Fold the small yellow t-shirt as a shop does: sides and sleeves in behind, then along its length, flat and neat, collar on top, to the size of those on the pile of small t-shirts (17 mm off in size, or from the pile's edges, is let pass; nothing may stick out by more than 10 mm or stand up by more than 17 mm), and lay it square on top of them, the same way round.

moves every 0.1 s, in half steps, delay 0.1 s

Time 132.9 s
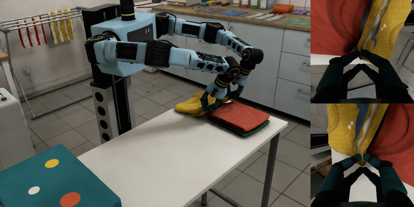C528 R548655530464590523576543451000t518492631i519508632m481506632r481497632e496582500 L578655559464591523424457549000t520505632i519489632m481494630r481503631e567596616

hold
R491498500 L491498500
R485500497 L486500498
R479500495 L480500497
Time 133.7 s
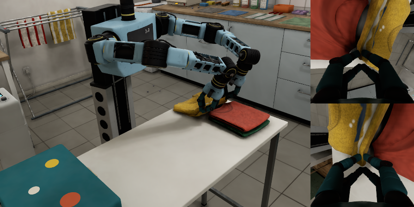C528 R543655529464591522576542451000t518492631i519508632m481506632r481497632e493580495 L574655558465591523424458549000t520505632i519489632m481494630r481503631e567596617

R472500485 L473500487
R471500483 L472500485
R470500481 L470500481
R469500480 L469500480
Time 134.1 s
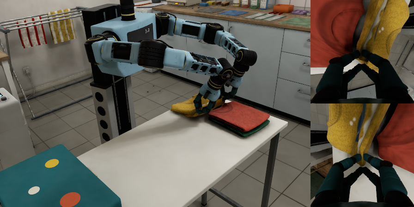C528 R539655527465591522576542451000t518492631i519508632m481506632r481497632e490578491 L570655555465591523424458549000t520505632i519489632m481494630r481503631e567597616

R467500479 L468500481
R466500477 L467500479
R465500475e477490476 L466500477
R467500474e478486480 L465500475
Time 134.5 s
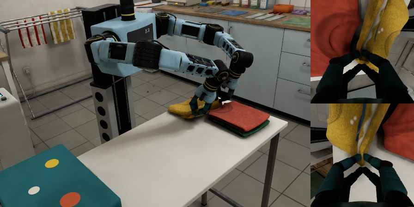C528 R534656523464591523576542451000t518492631i519508632m481506632r481497632e486577486 L565656552465591523424458549000t520505632i519489632m481494630r481503631e566597613

R467500474e475492477 L465500475
R466500473e475494477 L465500475
R464500473 L467500474
R466500473 L467500474
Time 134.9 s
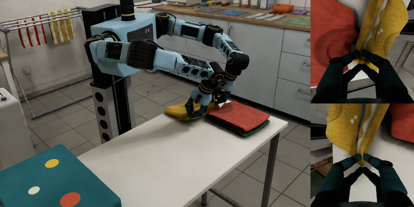C528 R529656518464591523576542451000t518492631i519508632m481506632r481497632e482575482 L559656547465591523424458549000t520505632i519489632m481494630r481503631e565598610

R466500473500500500500 L467500474
R467500474 L467500474498500501500
R465500475 L467498474
R467500474 L467498474
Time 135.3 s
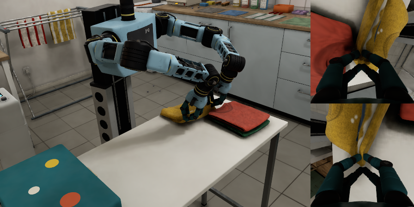C528 R524656514465591523577542451000t518492631i519508632m481506632r481497632e477575478 L554656543464591523424458549000t520505632i519489632m481494630r481503631e564599606

R467500474 L468500476
R468500476 L468500476
R469500478 L470500477
R470498477e478490489 L470500477
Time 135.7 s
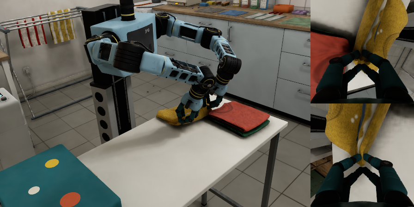C528 R518656509465591523576542451000t518492631i519508632m481506632r481497632e472574475 L548656538464591523424458549000t520505632i519489632m481494630r481503631e562599602

R471498479e478492489 L471500479
R471498479 L472500481
R474500480 L475500481
R475500481 L476498483
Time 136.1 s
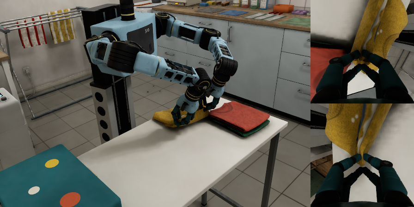C528 R514656506465591523577542451000t518492631i519508632m481506632r481497632e468573473 L545656535464591523424458549000t520505632i519489632m481494630r481503631e560599599

R478500482 L477498485
R478500484 L479498486
R479500486 L479500486
R482500487 L482500487
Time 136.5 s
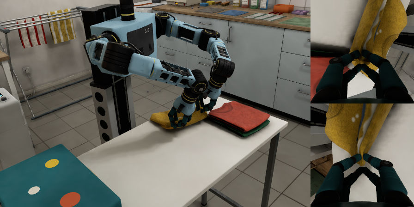C528 R511656503465591523576542451000t518492631i519508632m481506632r481497632e464573471 L541656532464591523424458549000t520505632i519489632m481494630r481503631e558599596

R484498490 L484500490
R488498495 L488498495
hold
L498498501
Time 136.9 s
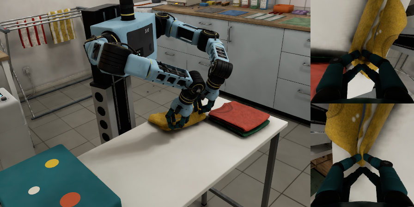C528 R509656501465591523576542451000t518492631i519508632m481506632r481497632e462573470 L539656530464591523424458549000t520505632i519489632m481494630r481503631e557599594

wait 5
L500500504
hold
hold
hold
B500499500
B498493500
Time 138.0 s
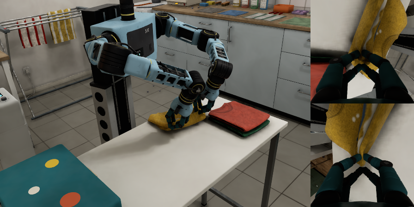C528 R509656501465591523576542451000t518492631i519508632m481506632r481497632e462573470 L539656530464591523424458549000t520505632i519489632m481494630r481503631e557600594

L499498503 B494481500
B490468499
R491500496 B486456499
B484448499
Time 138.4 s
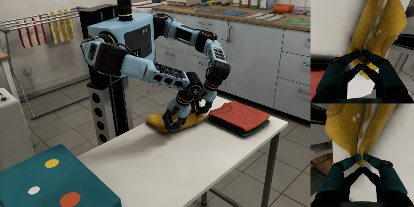C528 R502656496464591522576542451000t518492631i519508632m481506632r481497632e452573462 L532656525464591522424458549000t520505632i519489632m481494630r481503631e547599586

B482443499
B482442499
B483445500
B485452500
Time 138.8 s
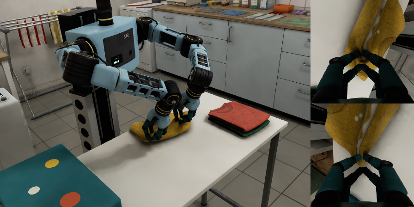C528 R481656479465591523576542451000t518492631i519508632m481506632r481497632e432573446 L512656508465591523424458549000t520505632i519489632m481494630r481503631e528599570

B488461499
B492473499
B496487500
hold
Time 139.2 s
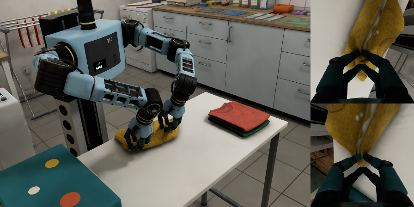C528 R469656469465591523576542451000t518492631i519508632m481506632r481497632e423573438 L500656498465591523424458549000t520505632i519489632m481494630r481503631e518600562

hold
hold
hold
hold
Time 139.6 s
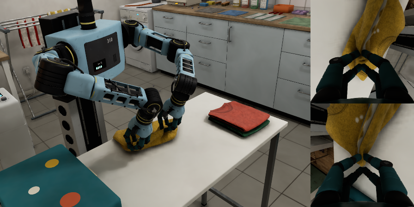C528 R470656470464591523576542451000t518492631i519508632m481506632r481497632e422573438 L500656499464591523424458549000t520505632i519489632m481494630r481503631e518599562

hold
hold
hold
hold
